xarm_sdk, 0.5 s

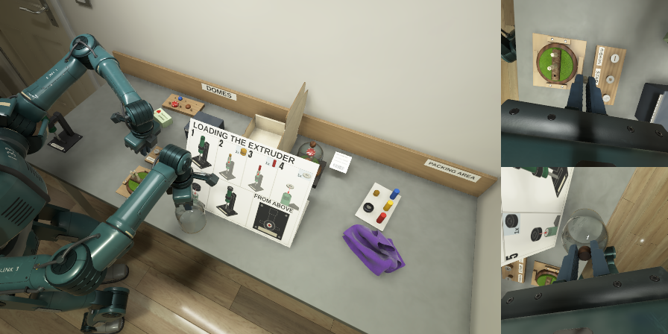R 543 -41 156, -2 1 -100, 0 -100 -1, 20. L 400 194 138, -20 17 -97, 64 77 0, 7. Base. Camera 658 -515 939, 9 59 -80, 99 -14 0
right.set_servo_cartesian([542.9, -41.4, 156.4, -179.3, 1.1, 0.0])
right.set_gripper_position(155)
left.set_servo_cartesian([400.4, 194.1, 137.5, 179.9, -14.9, 140.4])
left.set_gripper_position(55)
base.move(0.0, 0.0, 0.0)

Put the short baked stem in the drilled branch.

right.set_servo_cartesian([542.9, -41.5, 156.9, -179.3, 1.1, 0.0])
right.set_gripper_position(0)
left.set_servo_cartesian([379.7, 131.3, 112.2, 180.0, -14.7, 145.0])
left.set_gripper_position(3)
base.move(-0.1, 0.2, 0.0)
